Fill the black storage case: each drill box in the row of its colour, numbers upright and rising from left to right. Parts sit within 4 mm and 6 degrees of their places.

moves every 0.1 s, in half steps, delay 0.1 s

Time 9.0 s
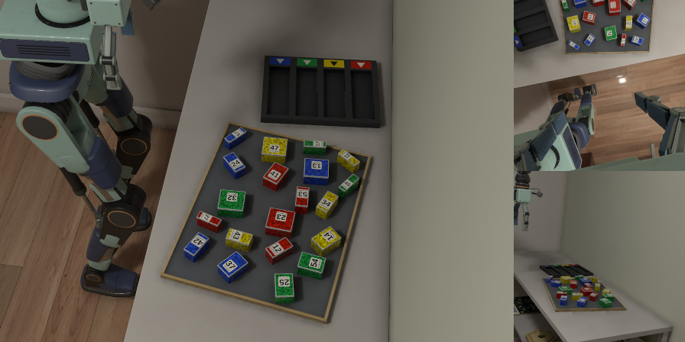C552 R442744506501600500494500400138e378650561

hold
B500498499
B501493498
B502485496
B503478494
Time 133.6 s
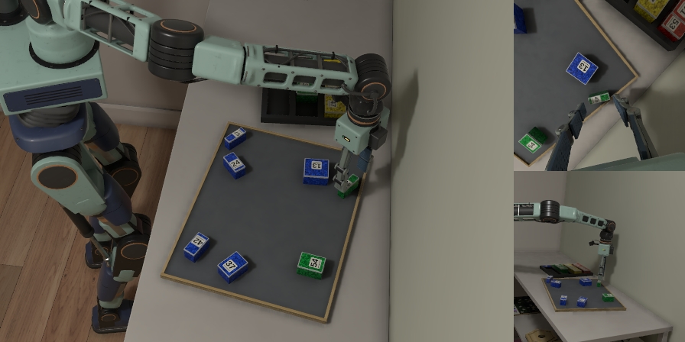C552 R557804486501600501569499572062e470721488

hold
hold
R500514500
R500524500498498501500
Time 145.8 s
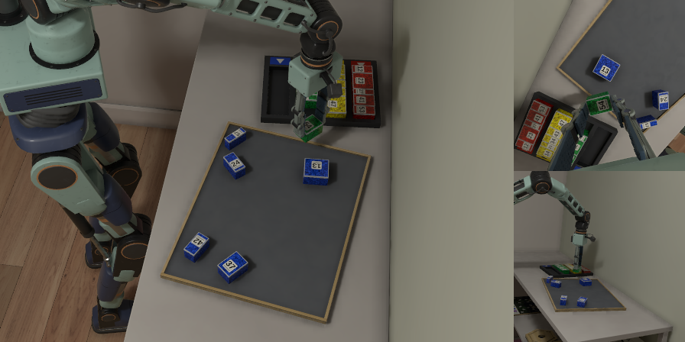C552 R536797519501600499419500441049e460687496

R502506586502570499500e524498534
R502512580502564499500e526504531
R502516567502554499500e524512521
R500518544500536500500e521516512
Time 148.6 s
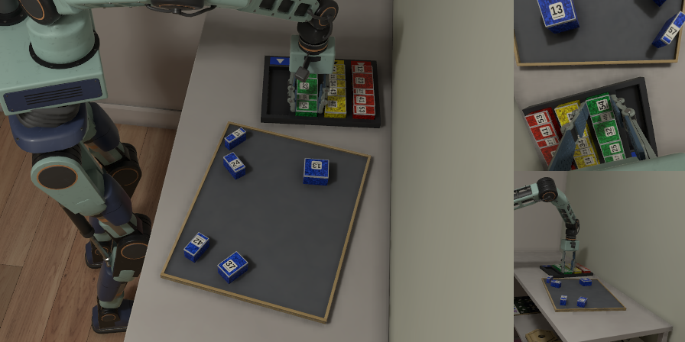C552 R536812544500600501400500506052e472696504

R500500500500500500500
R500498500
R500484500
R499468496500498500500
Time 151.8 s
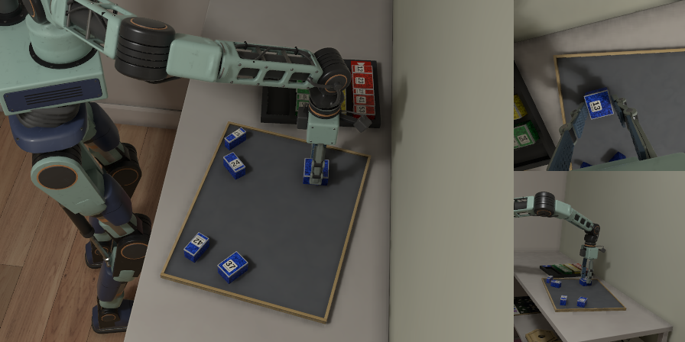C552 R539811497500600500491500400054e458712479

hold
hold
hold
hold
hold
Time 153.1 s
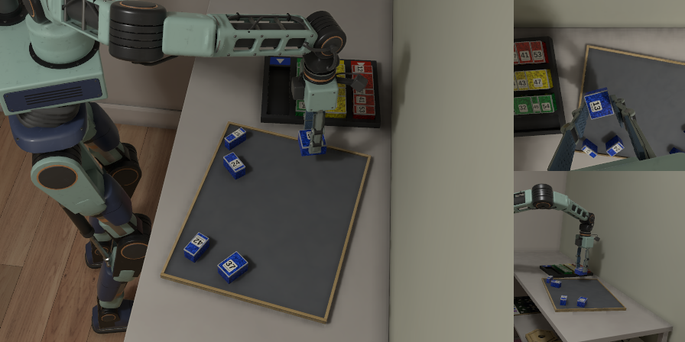C552 R536797510501600500519500402049e456704481

R475498606501438502500e517502513
R477498605503438501500
R477500605503438501500
R478500603500438500500
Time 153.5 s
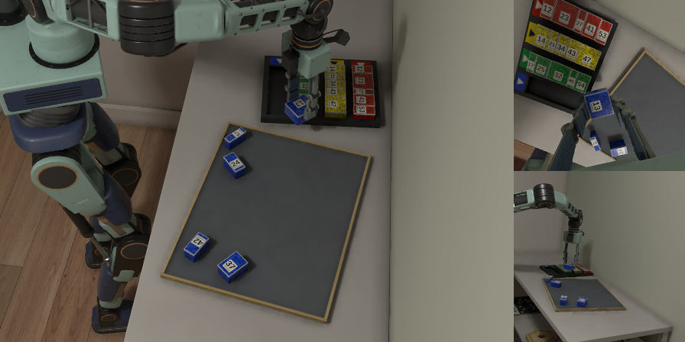C552 R531797533500600500562500421049e459703484

R478500603500438500500
R476500603502438499500
R476504603503438501500
R479508598500442500500
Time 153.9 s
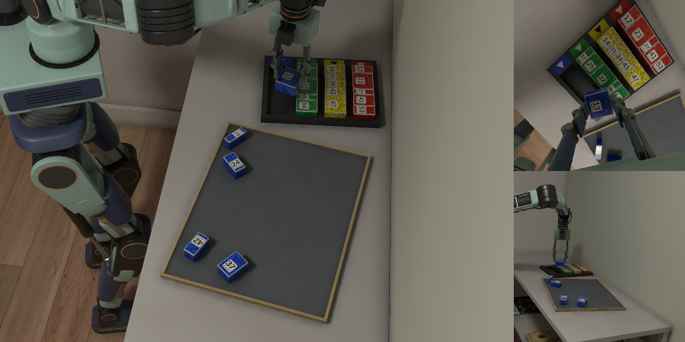C552 R525797555500600500591500458049e466703491

R481512585500450500500
R484516565500460500500e524494538
R490518539503474501500e517494530
R495516523502488499500
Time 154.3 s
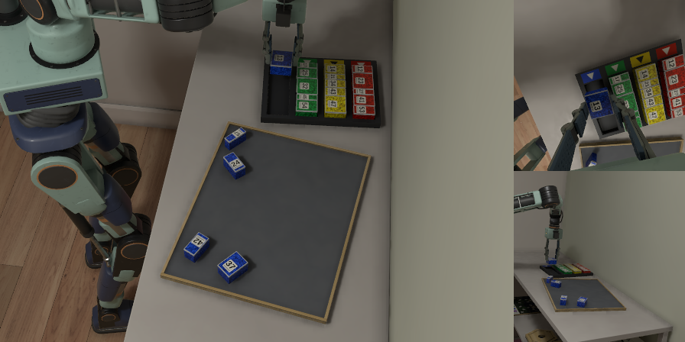C552 R521800572500600500600500492049e474704501

R499512509
R499506503
R499502498
hold
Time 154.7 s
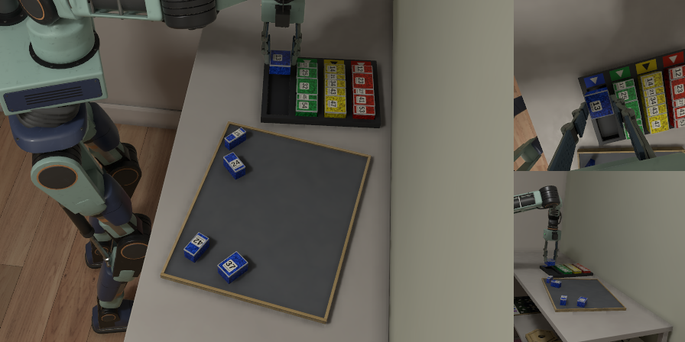C552 R521802574500600501600500495049e475705503

hold
R500500500
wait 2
R501506502
R501514502
R501520502
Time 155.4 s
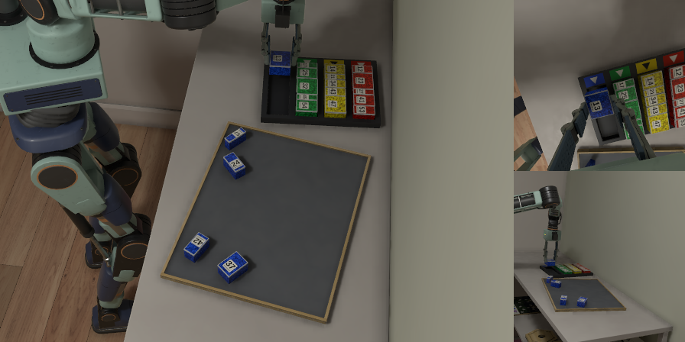C552 R521803573500600501600500494049e475705503

R500526500
R500528500
R499526503e505502509
R498522501e505492513
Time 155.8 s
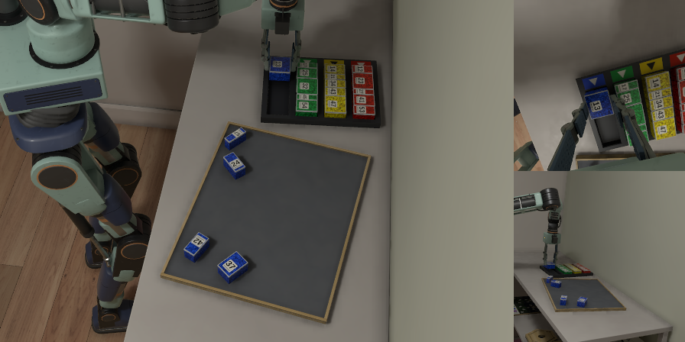C552 R521808574500600501600500494049e477708503

R500516500e501488510
Re502496506
hold
hold
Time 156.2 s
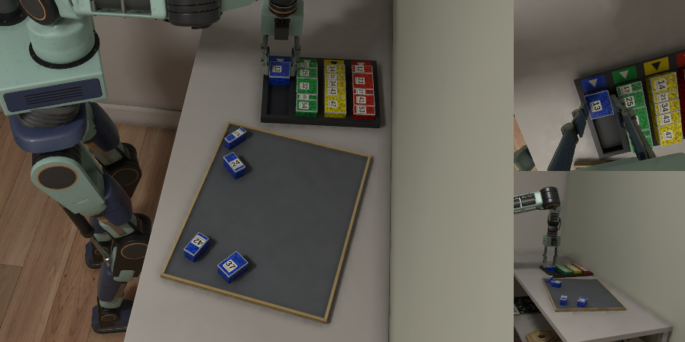C552 R521812574500600500600500494049e477706505

R500500500500500500510
R500500500500500500504
hold
hold
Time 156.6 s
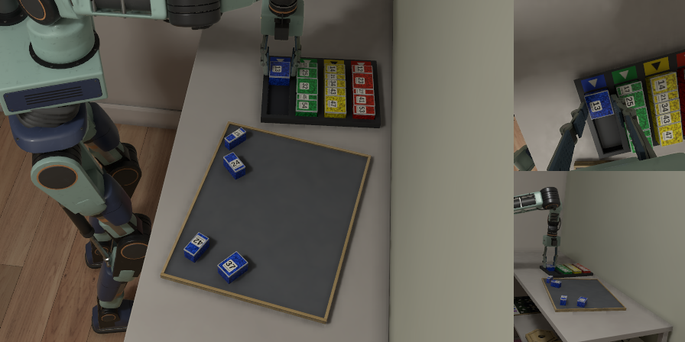C552 R521812574501600501600500494054e477706505

R500492500
R500476500
R494460483500504500500
R483448457501514502500
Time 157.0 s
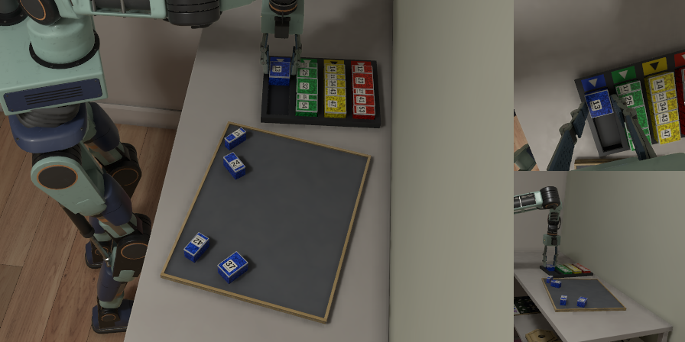C552 R521809574500600500600500494053e477705505

R473452429501526502500
R467466410500534500500
R463482399500538500509
R462494397501538502500
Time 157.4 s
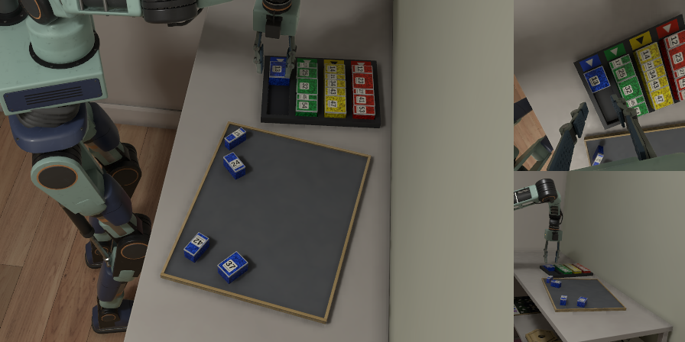C552 R516800560501600501597500477053e466696495

R460500395501538502500
R460500395498538501500
R459500394498538501500
R462500395499538503500
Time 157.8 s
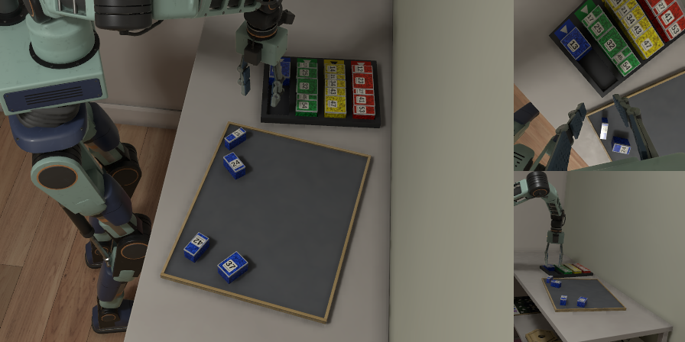C552 R508799537501600501587500451062e449690483

R462502397501538502500
R462504397500538500500
R464508407498534501500
R470514419498530501500
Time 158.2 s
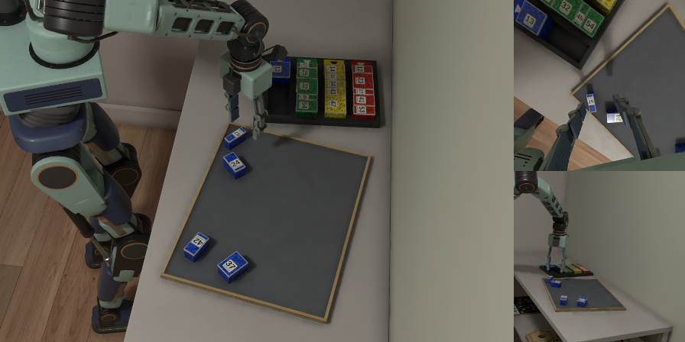C552 R500799514501600501569500428062e432687476

R480516443498520501500
R488518464498512501500
R495514485500506500500
R499510496
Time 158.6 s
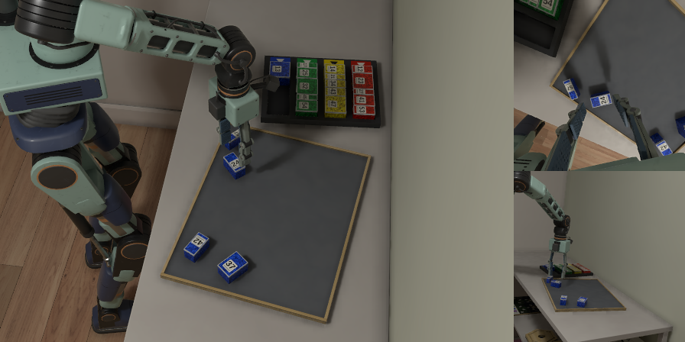C552 R495803501501600500556500417062e424687473

hold
R500502500
hold
hold
R500512500
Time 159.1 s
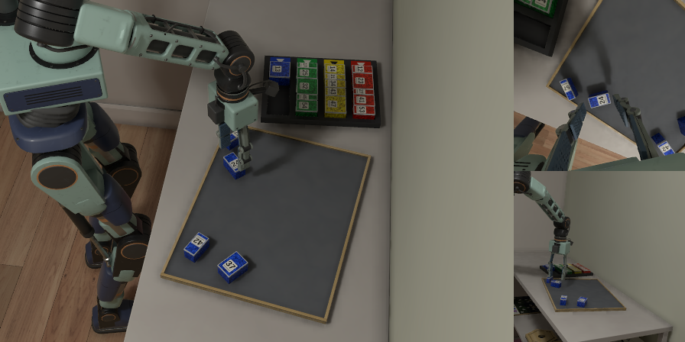C552 R495804500501600501556500417062e424688473

R500524500
R500528500
R500524500498500501492
R500518500
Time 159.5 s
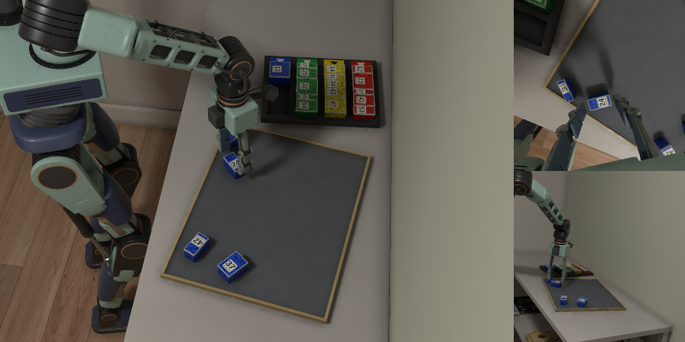C552 R495808500500600501556500417062e426690472

R501510502
R500504500
hold
hold
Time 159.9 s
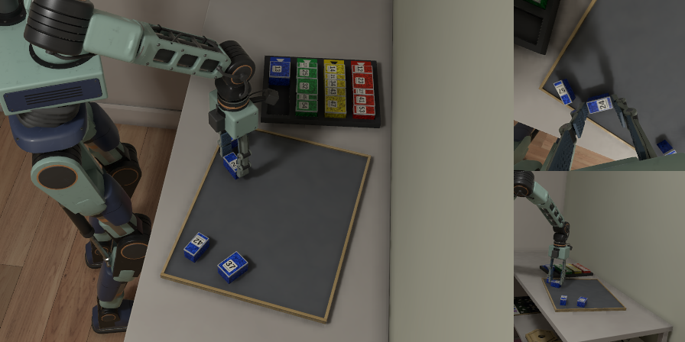C552 R495811501500600500556500417054e427691472

R500500500500500500489
hold
hold
hold
hold
